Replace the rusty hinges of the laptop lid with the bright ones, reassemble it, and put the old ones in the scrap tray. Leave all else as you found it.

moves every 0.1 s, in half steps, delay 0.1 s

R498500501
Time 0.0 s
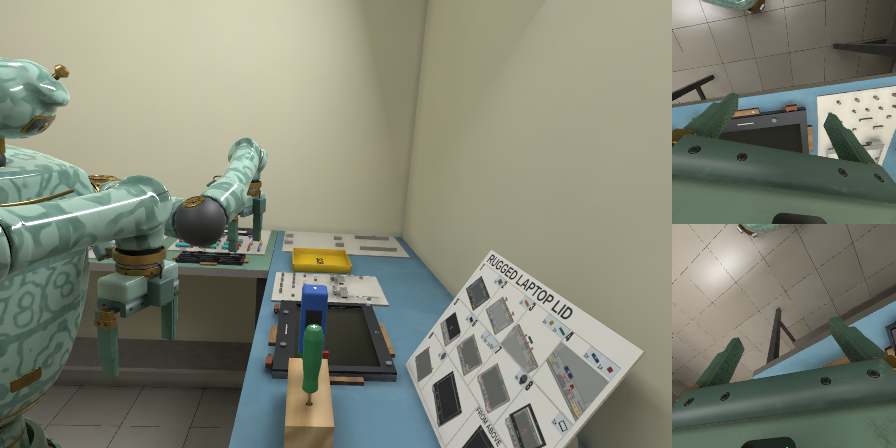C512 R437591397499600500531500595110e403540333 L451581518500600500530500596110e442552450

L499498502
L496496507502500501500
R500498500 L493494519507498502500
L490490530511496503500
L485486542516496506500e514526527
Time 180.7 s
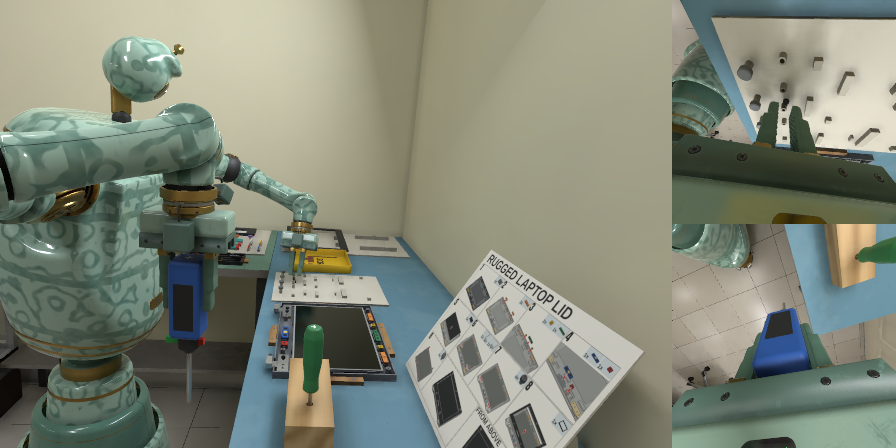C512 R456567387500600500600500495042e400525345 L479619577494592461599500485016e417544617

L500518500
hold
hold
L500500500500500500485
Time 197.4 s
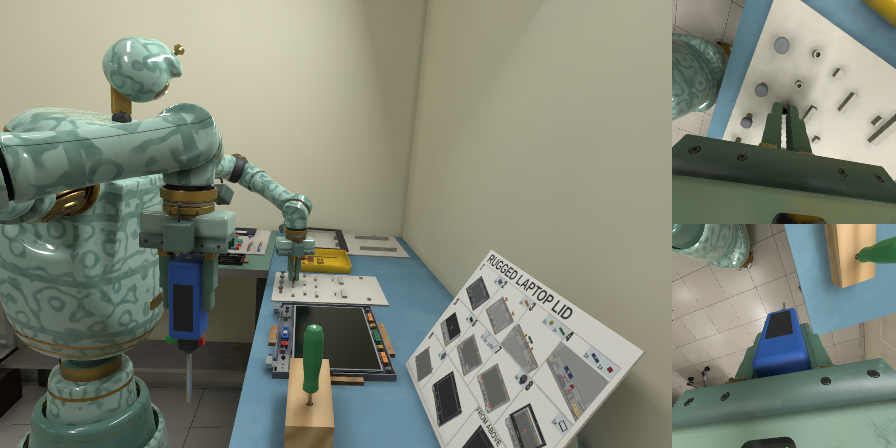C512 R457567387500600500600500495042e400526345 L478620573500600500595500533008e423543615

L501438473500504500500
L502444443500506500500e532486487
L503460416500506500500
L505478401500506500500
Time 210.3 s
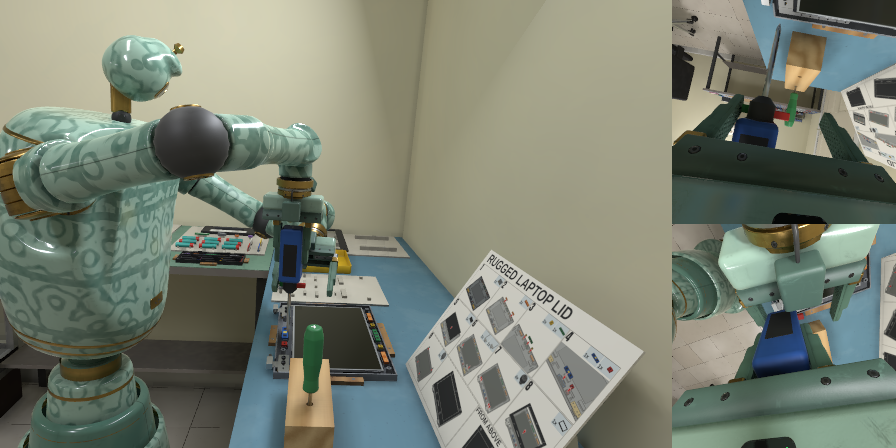C512 R485571457500600500600500494042e456512391 L491584454495553415600500495098e459574561

hold
B501504500
B503515500
B505530500
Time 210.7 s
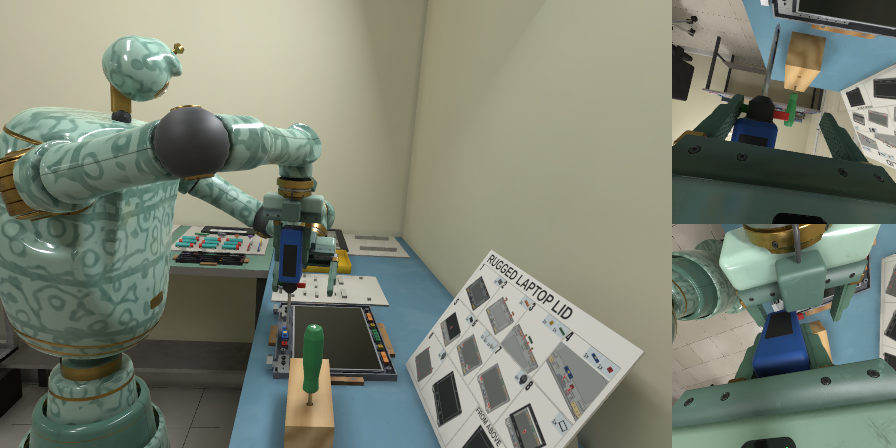C512 R485571458500600500600500494042e457512392 L491584455496553415600500495098e459574561

B507544500
B508552500
L499498504 B509555499
B509552499
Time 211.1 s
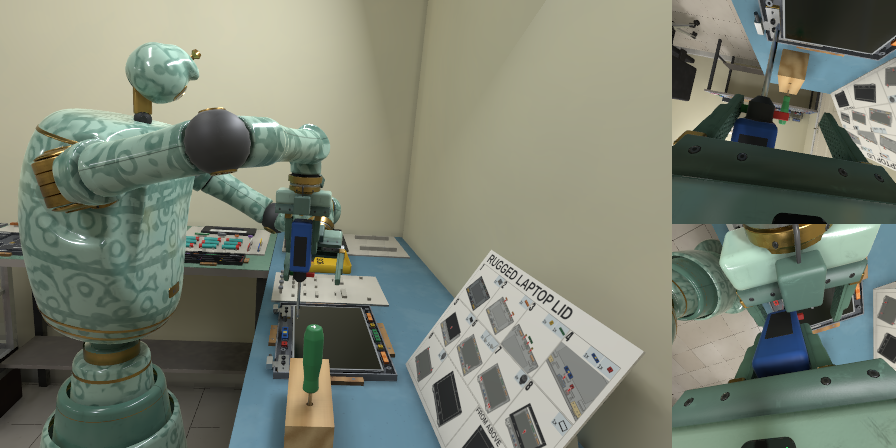C512 R489571478500600500600500494042e460512408 L496584475496553415600500495098e462574578

B508544499
B505531500
B502515500
hold
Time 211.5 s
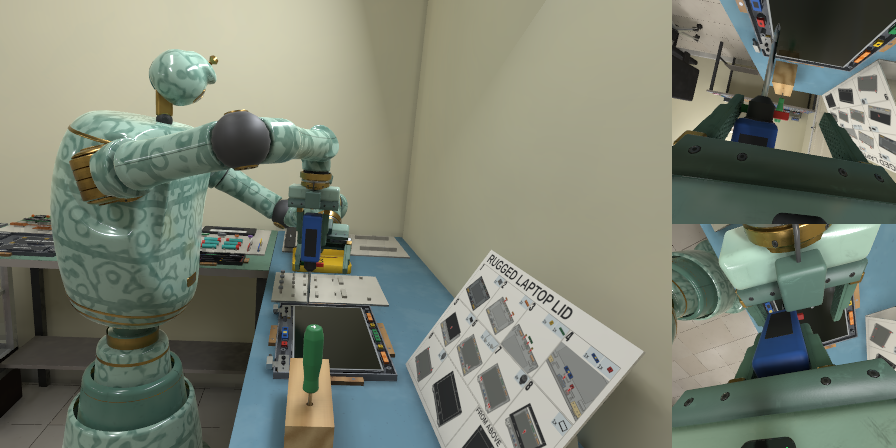C512 R493571495499600500600501494042e464512427 L500584491495553415600500495098e467574596

hold
hold
hold
hold
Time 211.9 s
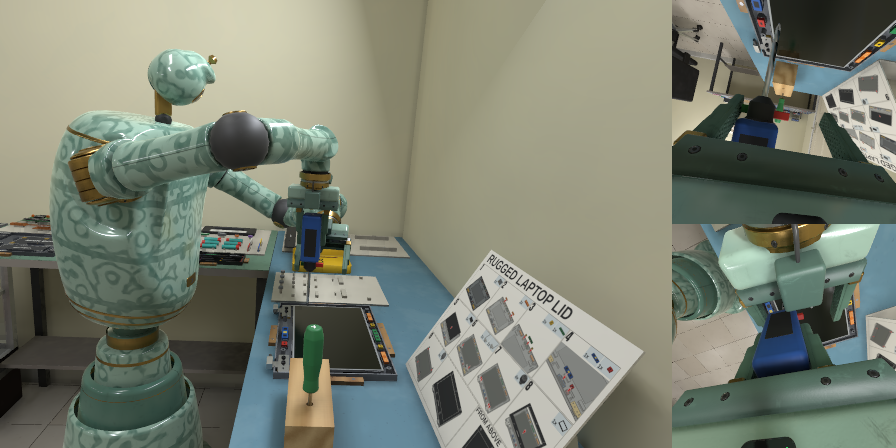C512 R493571493500600500600500494042e464512427 L499584490495553415600500495098e467574597

hold
hold
hold
hold
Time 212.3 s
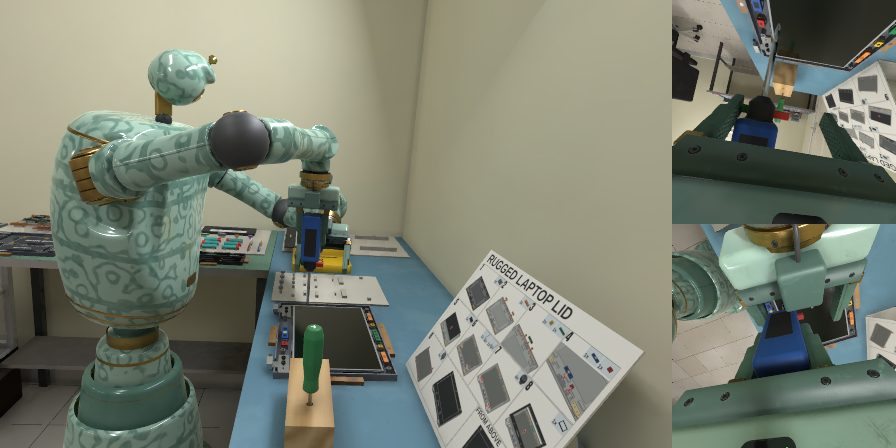C512 R493571494500600500600500494042e464512428 L499584491495553415600500495098e467574597

L491482527
L484466554
L482456570
R495496505 L482458574502500499500
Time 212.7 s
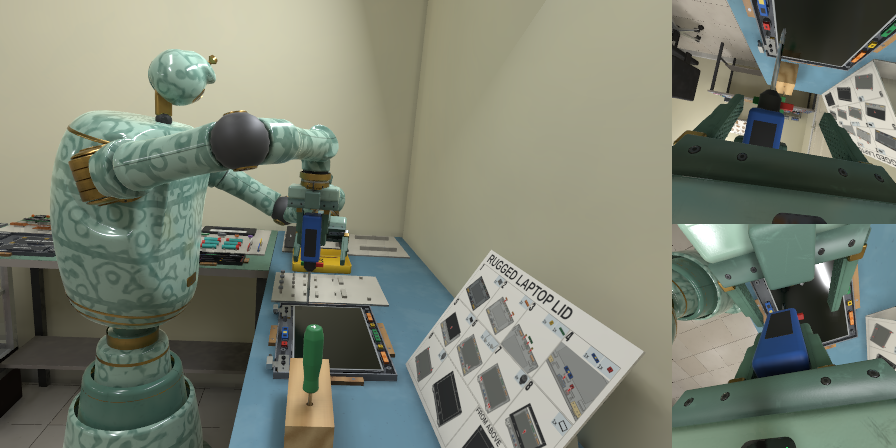C512 R493571494500600500600500494042e464512428 L497579498496553415600500495098e466573602

R482500524 L486476583515500500500
R468502549 L492496594527500499500
R457504568 L494506602533502499500
R453504576 L495510605537502500500
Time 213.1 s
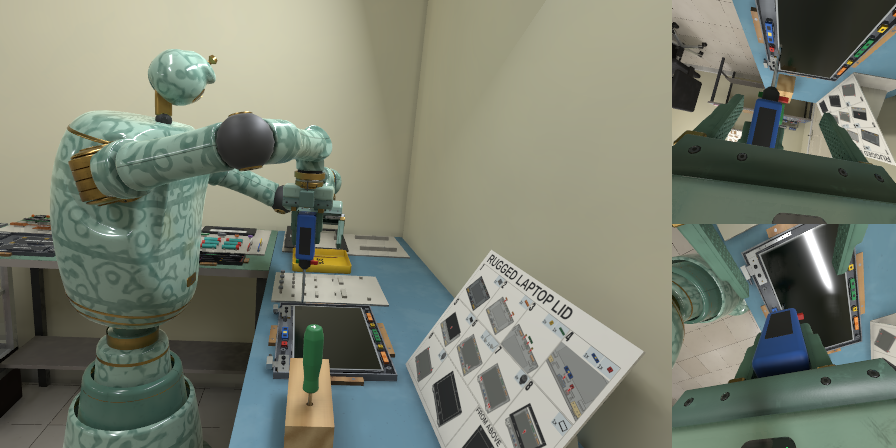C512 R488571501500600500600500494042e466513431 L495576516497563423600499495098e463567616

R454508571 L495510605537500500500
R459516562 L493512606537500498500
R472524541 L495514607539500497500
R487528520 L495518607539502499500
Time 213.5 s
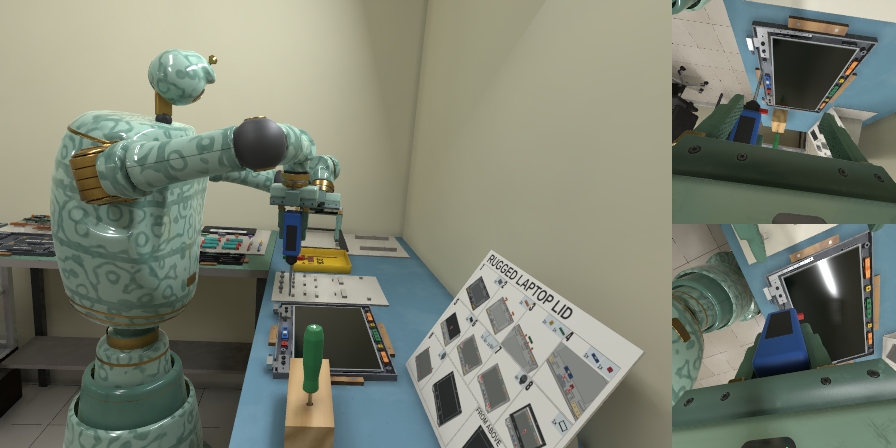C512 R480574515500600500600500494042e470514443 L494578538497581442600500495098e460555628

R495518505 L495522605537500500500
L494524604537500500500
L494526604539500499500
R499496498 L494530604539500497500
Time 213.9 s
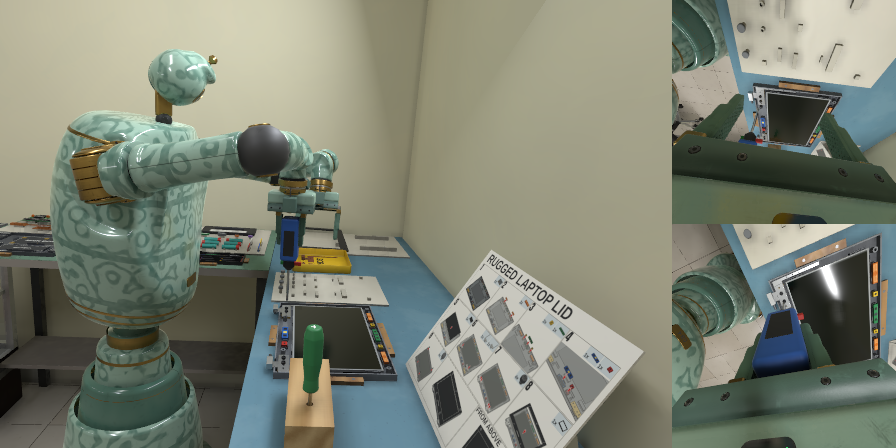C512 R479578516500600500600500494042e471517445 L493583560498594465600500495098e454547636

L496532603539500497500
L497532599537500500500
L497528584531500499500
L496522566525502499500
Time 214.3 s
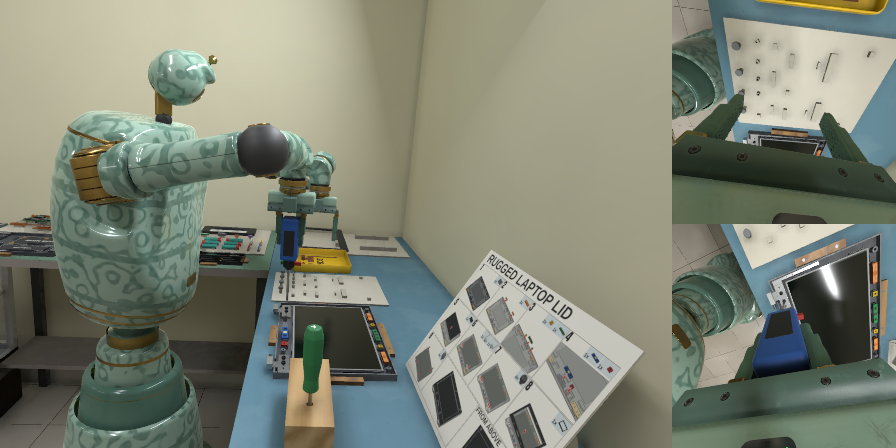C512 R479578516500600500600500494042e471517445 L493590581499600491600500495098e448542641

L496514537516500499500
hold
hold
L500498500
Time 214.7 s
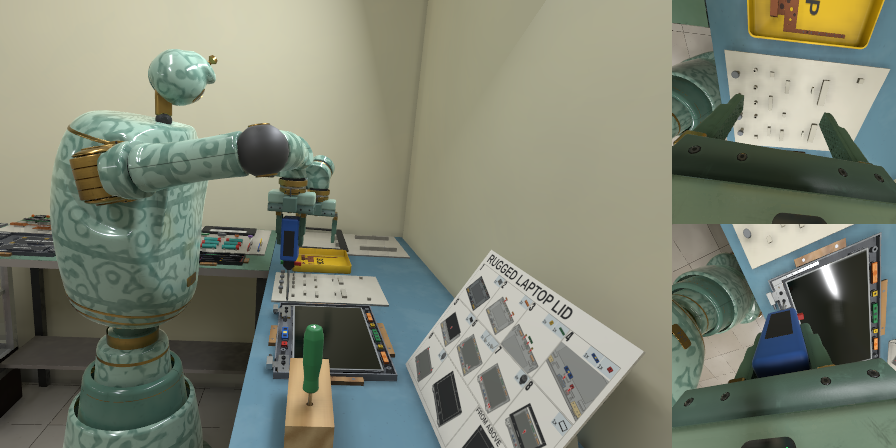C512 R479578516500600500600500494042e471517445 L492592588500600500600500495098e446541643

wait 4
R496496501
hold
hold
R499498498
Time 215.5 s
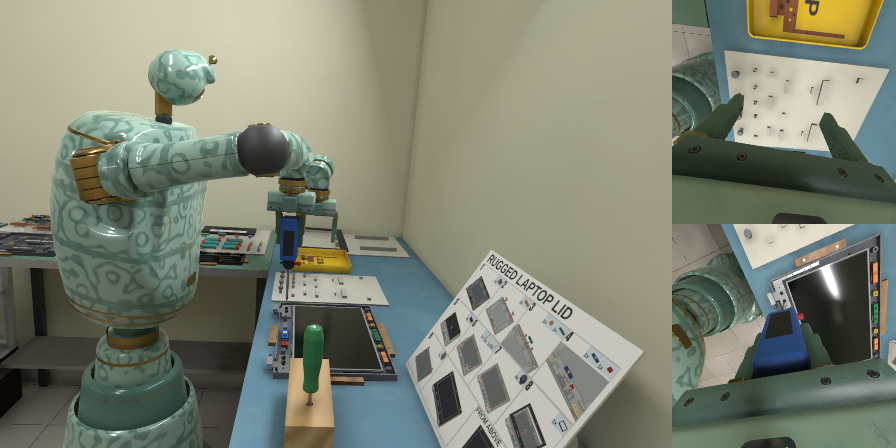C512 R479578516500600500600500494042e471517445 L492592588500600500600500495098e446541643

R499500498
R498504494
R498514494
R499524496
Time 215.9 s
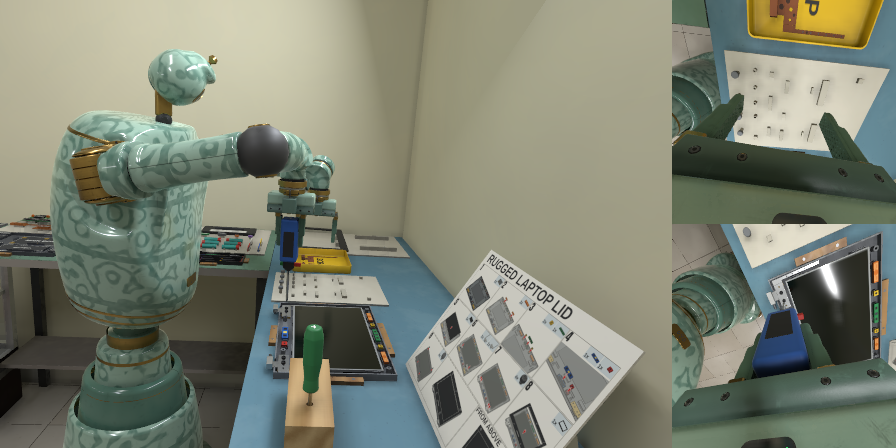C512 R479579516500600500600500494042e471517445 L492592588500600500600500495098e446541643

R499528498
R498522501
R498516501
R498516501
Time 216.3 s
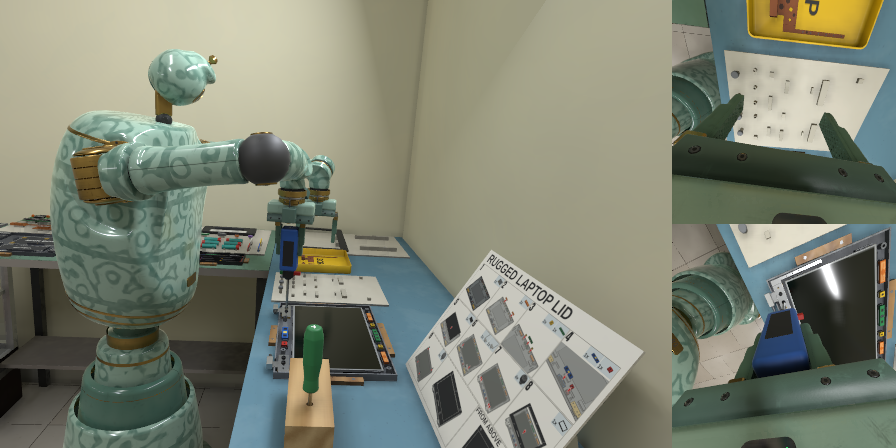C512 R479584516500600500600500494042e471520445 L492592588500600500600500495098e446541643

R498518499
R499518498
R499518498500500500500
hold
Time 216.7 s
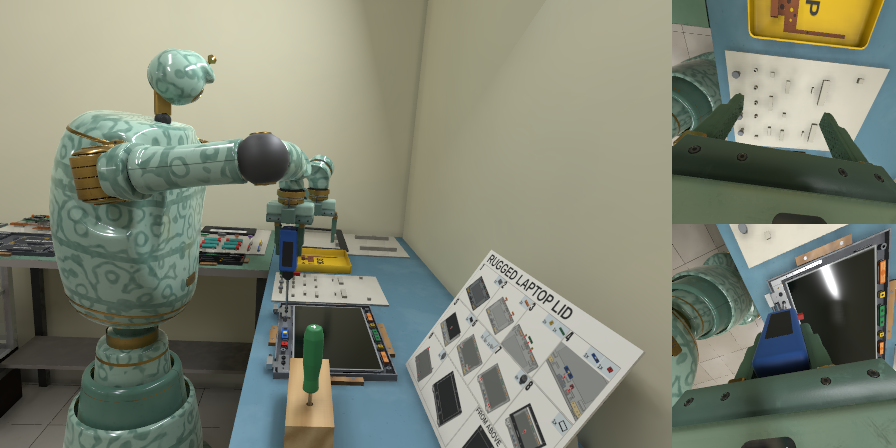C512 R479584516500600500600500494042e471520445 L492592588500600500600500495098e446541643

hold
hold
R501516498
hold
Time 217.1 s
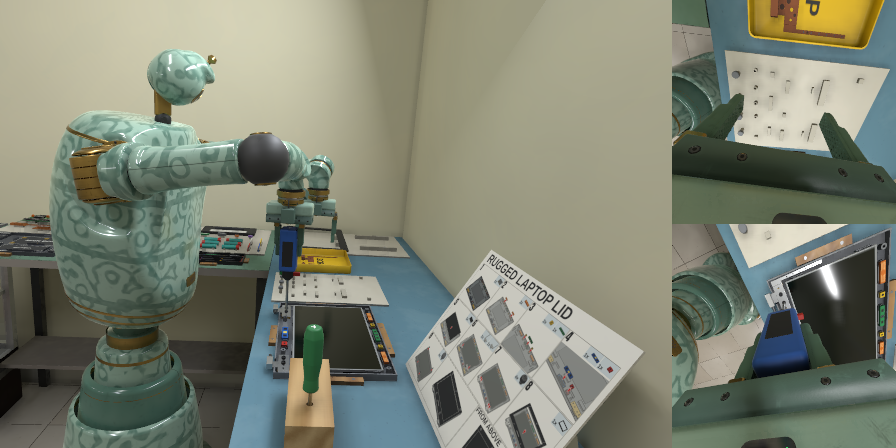C512 R479585516500600500600499494042e471520445 L492592588500600500600500495098e447541643

hold
R499516498
hold
hold
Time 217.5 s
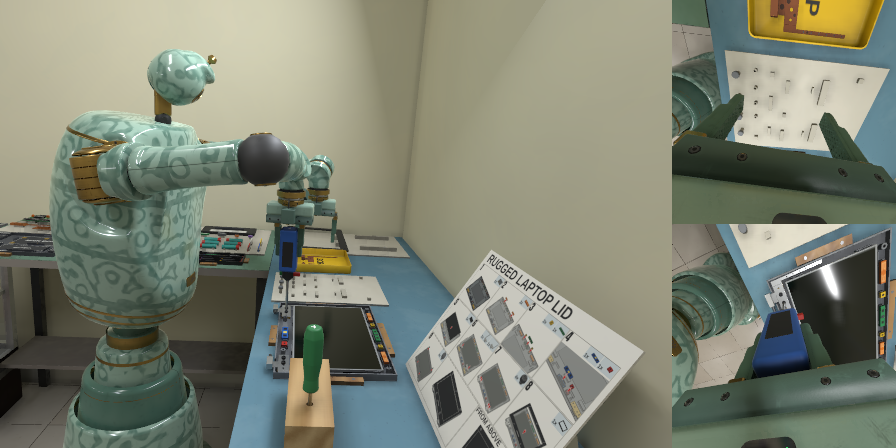C512 R479585516500600500600500494042e471521445 L492592588500600500600500495098e447541643

R501516498
hold
hold
R499516498
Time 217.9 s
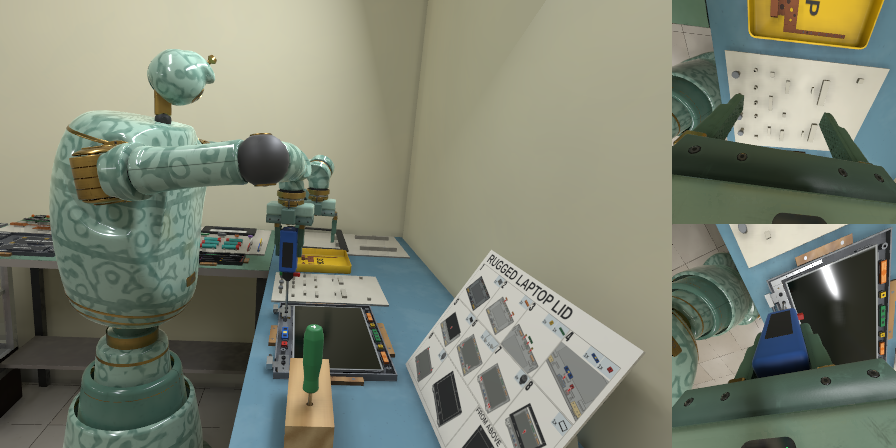C512 R479585516500600500600500494042e471521445 L492592588500600500600500495098e446541643

hold
hold
hold
R501516498
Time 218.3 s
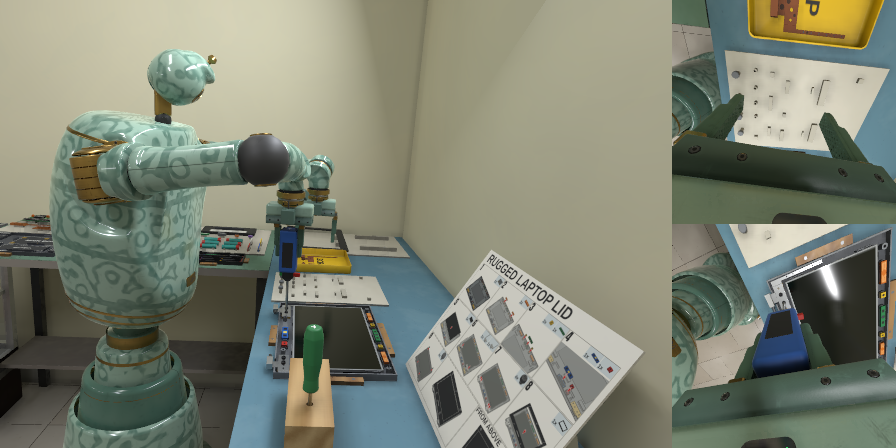C512 R479585516501600500600499494042e471521445 L492592588500600500600500495098e446541643

hold
hold
hold
hold
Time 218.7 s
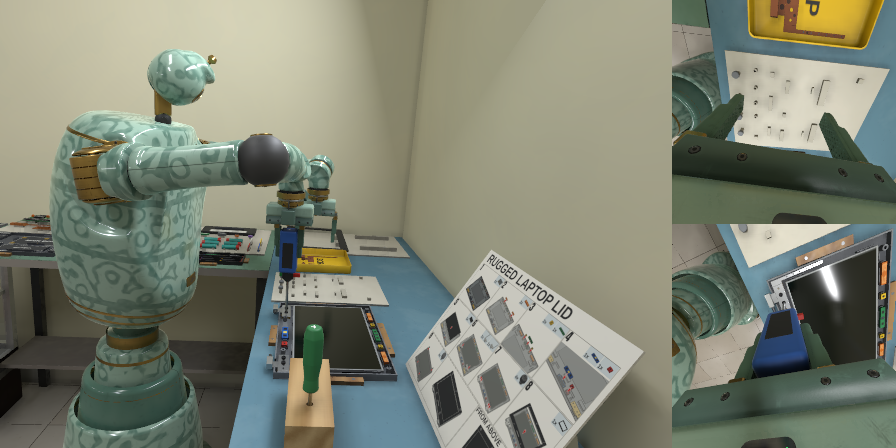C512 R479585516501600500600499495042e472521445 L492592588500600500600500495098e446541643

hold
R501514498
hold
hold
hold
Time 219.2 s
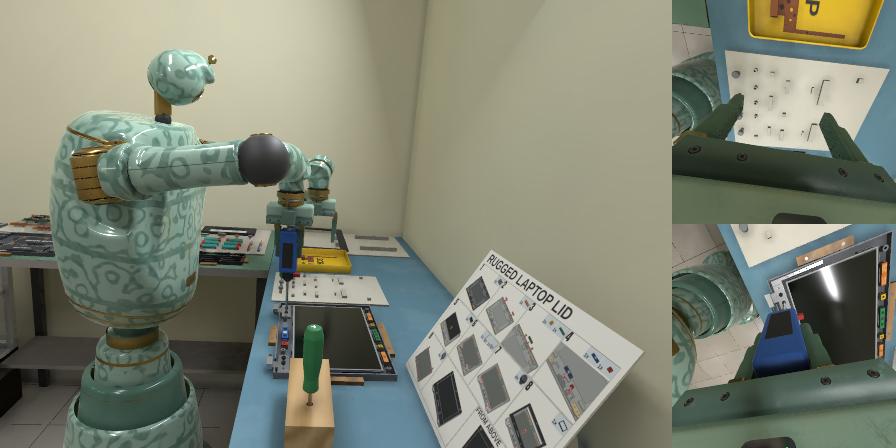C512 R479585516500600500600500496042e472521445 L492592588500600500600500495098e446541643

R499506498
R499500498500502500500
R499500498500496500500
R499498498500492500500
R500494500500492500500
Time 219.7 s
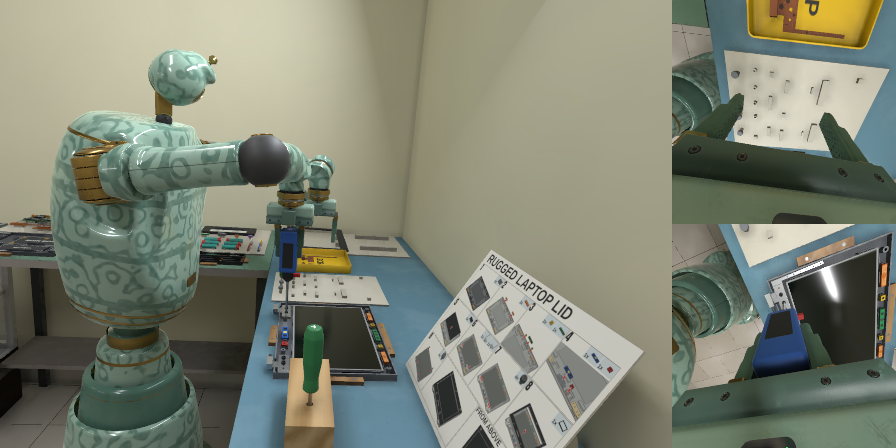C512 R479585515500600500600500498042e471521444 L492592588500600500600500495098e447541643

R500488500
hold
hold
hold
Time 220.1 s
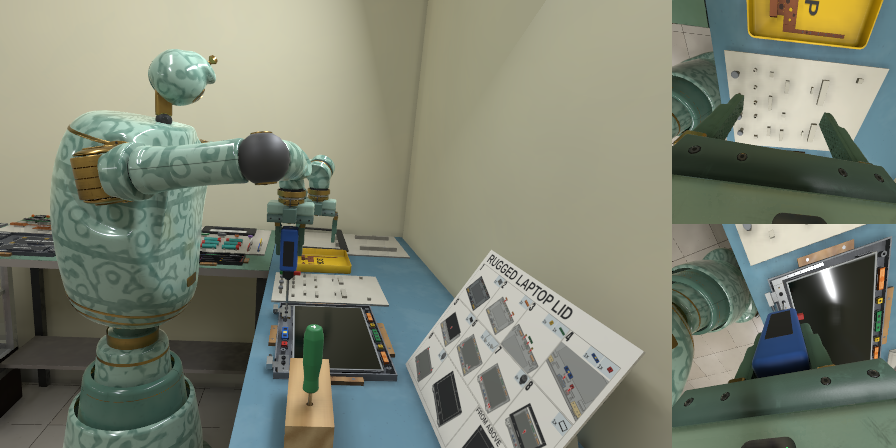C512 R479584515500600500600500500042e471520444 L492592588500600500600500495098e446541643

hold
R500486500
R499478502
R497480520
R495490535
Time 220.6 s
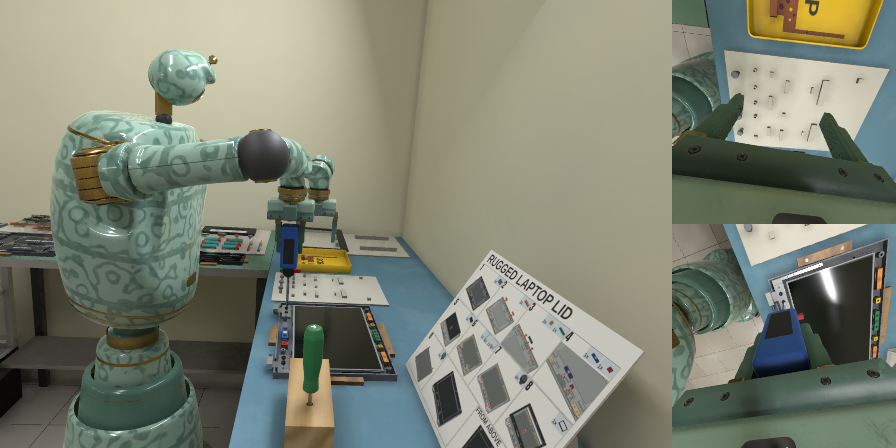C512 R479582516500600500600500500042e471519444 L492592588500600500600500495098e446541643

R498502528
R499510511
R498514501
R498516499
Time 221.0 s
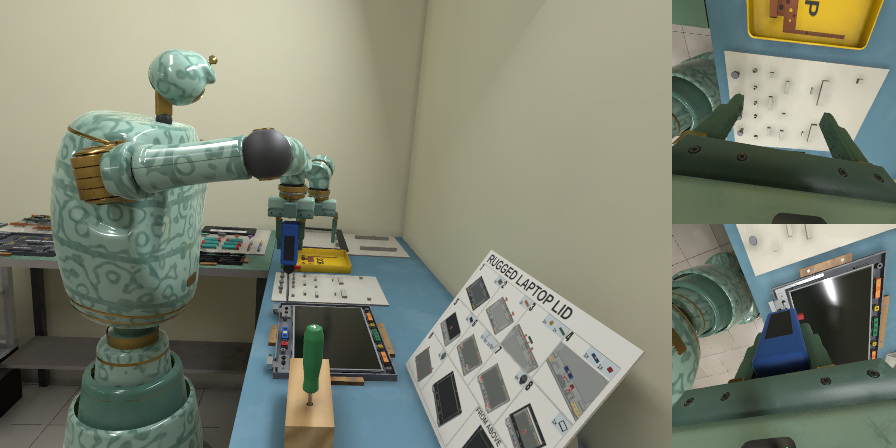C512 R479582521500600500600500500042e472519449 L492592588500600500600500495098e446541643

R498518501
R500516500
R500516500
hold
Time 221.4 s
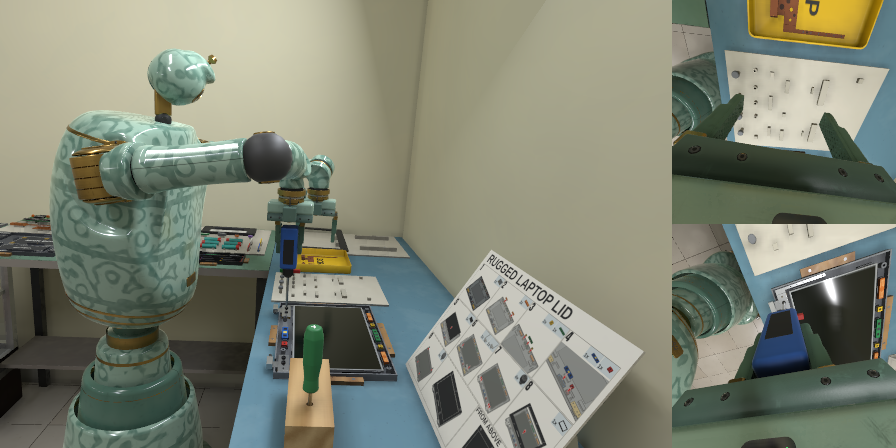C512 R478585521500600500600500500042e472520450 L492592588500600500600500495098e446541643

hold
hold
hold
hold
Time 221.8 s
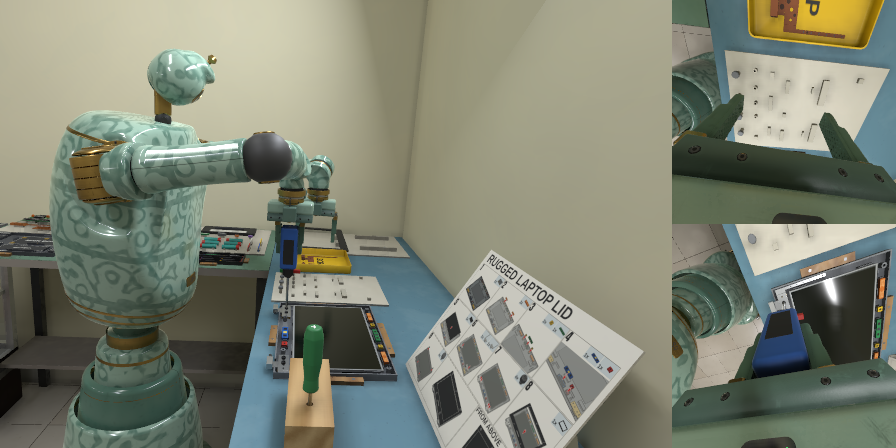C512 R478585521500600500600500500042e472520450 L492592588500600500600500495098e446541643

hold
R499516498
hold
R502516499
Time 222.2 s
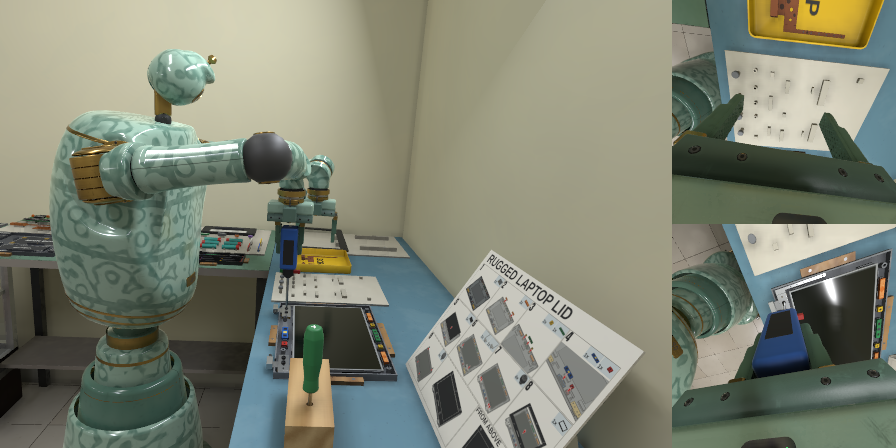C512 R478585521500600500600500500042e472520450 L492592588500600500600500495098e447541643

R502516499
hold
hold
R500516500
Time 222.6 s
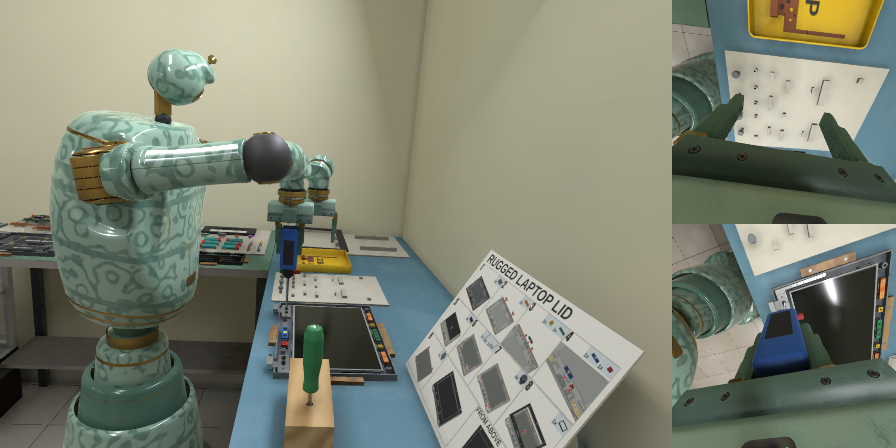C512 R478585521500600500600500500042e472520450 L492592588500600500600500495098e446541643

hold
R500516500
hold
hold
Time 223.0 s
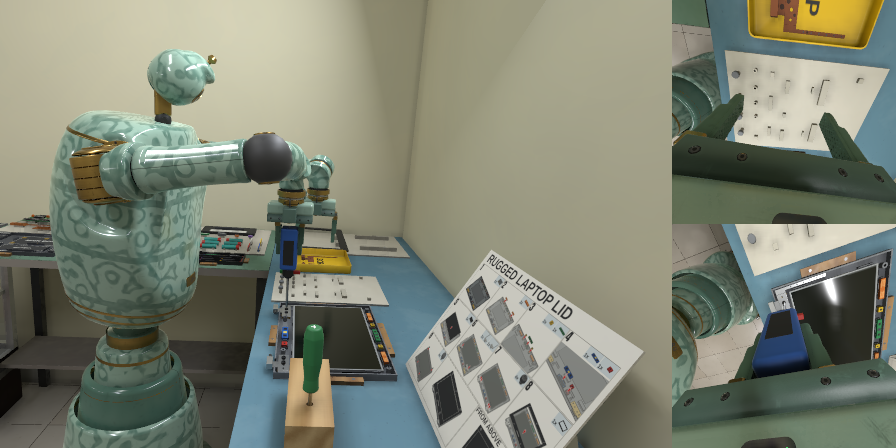C512 R478585521500600500600500500042e472521450 L492592588500600500600500495098e446541643

hold
hold
hold
R501516498
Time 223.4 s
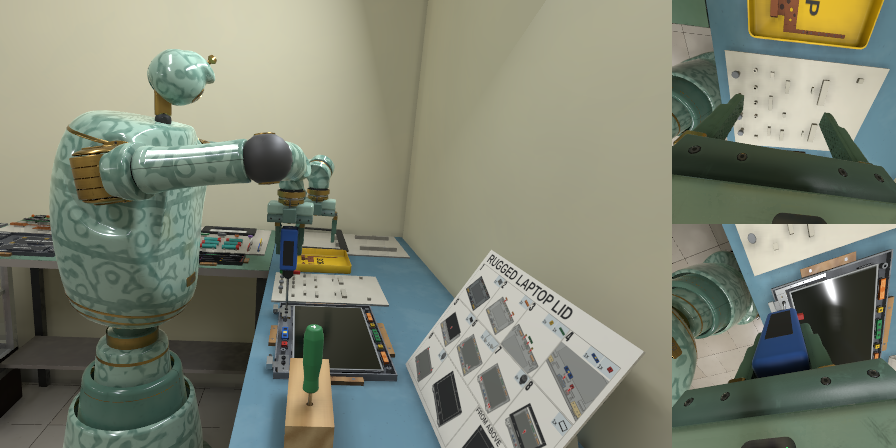C512 R478585521500600500600500501042e472521450 L492592588500600500600500495098e446541643

hold
hold
hold
hold
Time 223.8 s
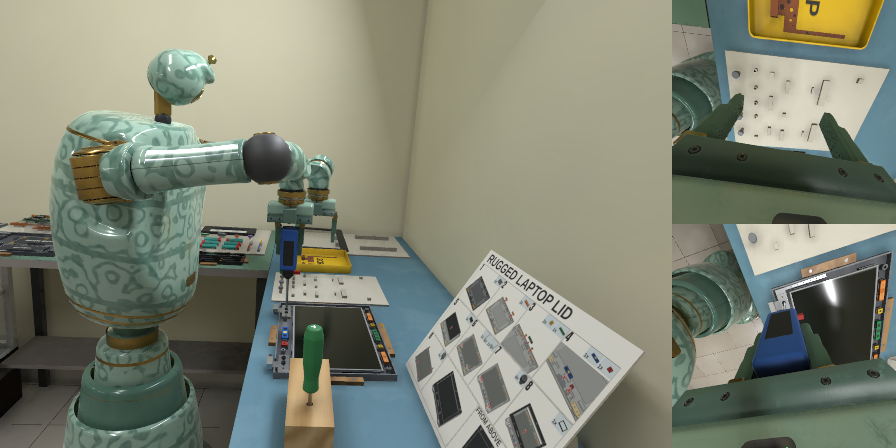C512 R478585521500600500600500502042e472521450 L492592588500600500600500495098e446541643

hold
R499514498
R500508500
R500502500
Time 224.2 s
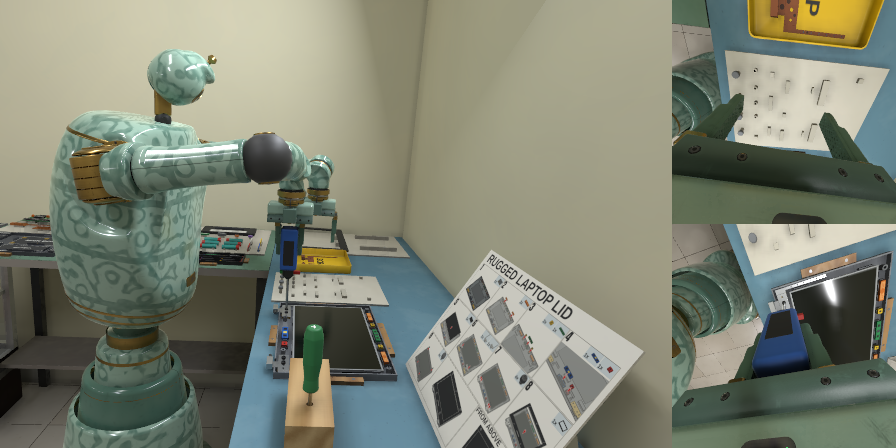C512 R478585521500600500600500502042e472521450 L492592588500600500600500495098e446541643

R500500500500498500500
R500498500500492500500
R499494498500492500500
R499488498
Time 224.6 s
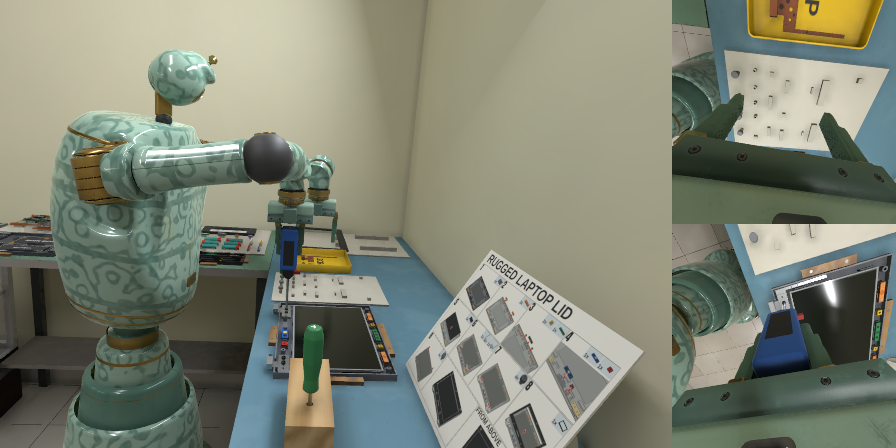C512 R478585521500600500600500504042e472520450 L492592588500600500600500495098e447541643

hold
hold
hold
R500474500
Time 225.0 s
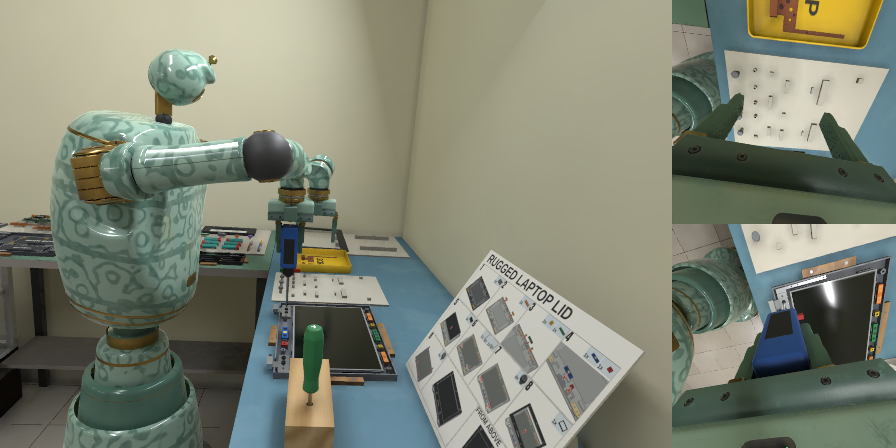C512 R478584521500600500600500506042e472519450 L492592588500600500600500495098e446541643

R499450496
R500438477
R502440456
R504456428
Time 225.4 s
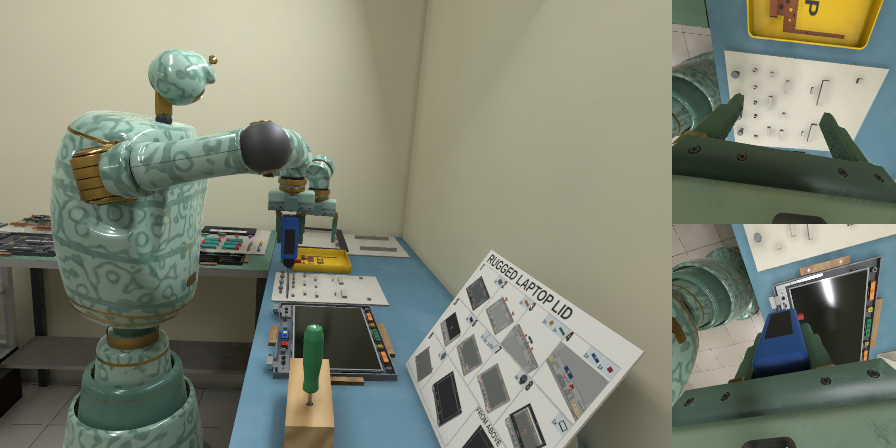C512 R479576519500600500600500506042e471514448 L492592588500600500600500495098e446541643

R505474409
R505488401
R506494398
R506496398
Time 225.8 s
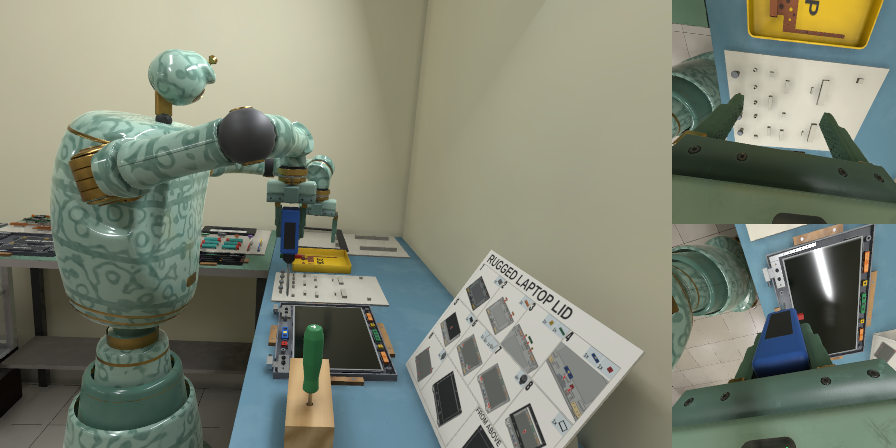C512 R480570501500600500600500506042e465511431 L492592588500600500600500495098e446541643

R507498400
R507498400
R506498398
R504498399
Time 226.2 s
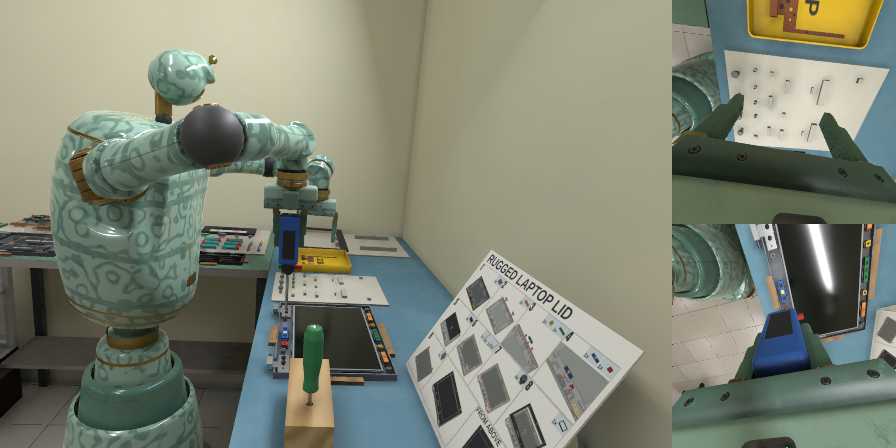C512 R481570480500600500600500506042e455511413 L492592588500600500600500495098e446541643

R505502401
R507512407
R505524417
R504534447
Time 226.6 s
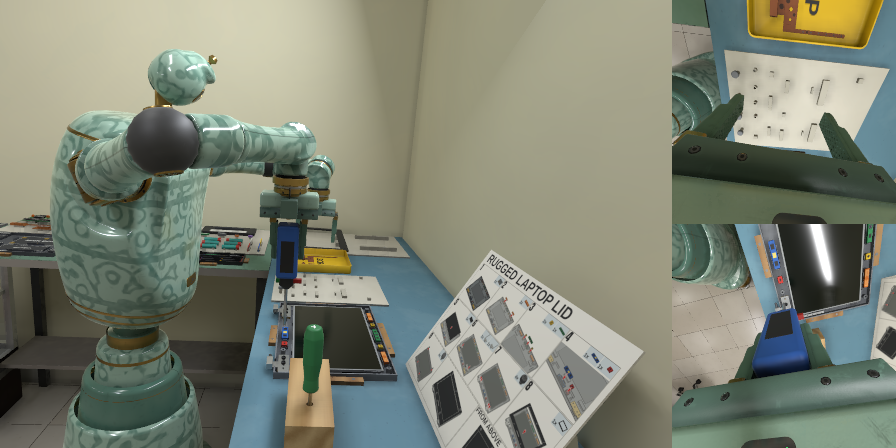C512 R482571459500600501600500506042e443514399 L492592588500600500600500495098e446541643

R502540477
R498526494
hold
hold
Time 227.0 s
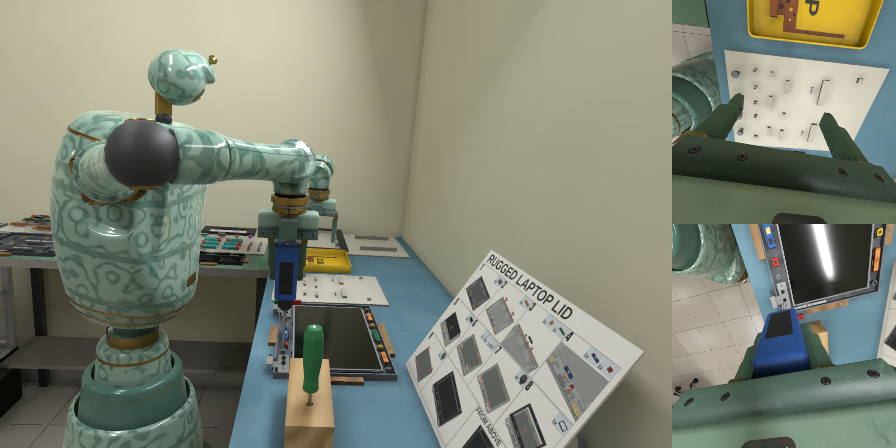C512 R483578452500600500600500506042e439518395 L492592588500600500600500495098e446541643

hold
R502518501
R504534501
R502532499
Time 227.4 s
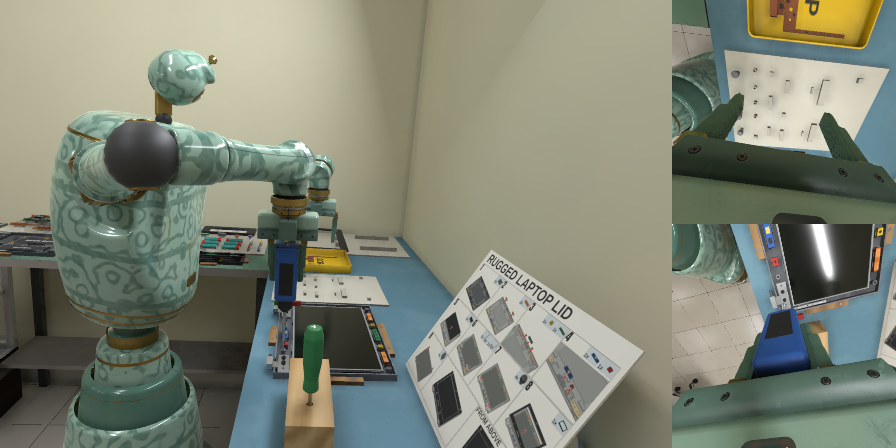C512 R483579452500600500600500506042e439518395 L492592588500600500600500495098e446541643

R500522500
R498516501
R498516501
hold
